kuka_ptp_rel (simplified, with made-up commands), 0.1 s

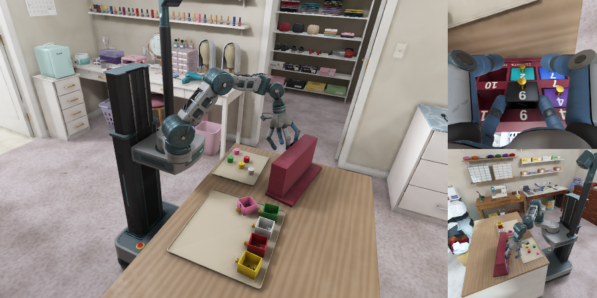R joints 43 -96 35 73 34 58 -10, 570 203 130, 32 -7 -94, 81 53 24, 79, tips 0 -49 157, 49 0 157, 0 50 158, -49 0 158. Torso joints 524. Base. Camera 765 -961 744, -35 79 -50, 90 43 5

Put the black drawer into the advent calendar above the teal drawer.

GRIP(85.6)
SET_middle({middle_x 0.0, middle_y 1.6, middle_z 0.0})
SET_ring({ring_x -1.8, ring_y 0.0, ring_z 0.3})
